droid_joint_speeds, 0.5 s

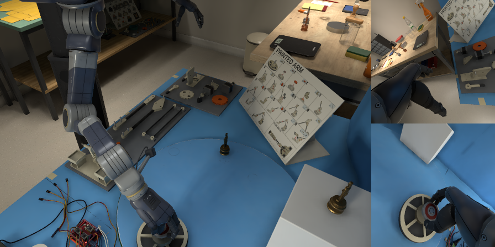R joints 93 31 -46 75 37 -63 -28, 370 -605 79, 0 -2 -100, 91 -41 1, 49, tips 15 14 124, 24 78 125, 6 78 125, -10 43 56, -22 42 51. L joints -4 91 100 127 -53 -102 -122, 317 392 252, 0 0 -100, -100 0 0, 96, tips 15 12 123, 21 -106 124, 4 -106 125, -13 -107 122, -28 -104 102. Torso joints 623. Base. Camera 500 -1022 816, -11 75 -65, 99 14 -1

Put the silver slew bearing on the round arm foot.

[0.00, -0.05, -0.01, -0.04, -0.04, 0.10, -0.05, 0.64, 0.000, 0.000, 0.000, 0.000, 0.000, 0.000, 0.000, 0.000, 0.000, 0.000, 0.000, 0.000, 0.000, 0.000, 0.000, 0.00, 0.00, 0.00, 0.00, 0.00, 0.00, 0.00, 0.00, 0.000, 0.000, 0.000, 0.000, 0.000, 0.000, 0.000, 0.000, 0.000, 0.000, 0.000, 0.000, 0.000, 0.000, 0.000, 0.000, 0.000, 0.000, 0.000]
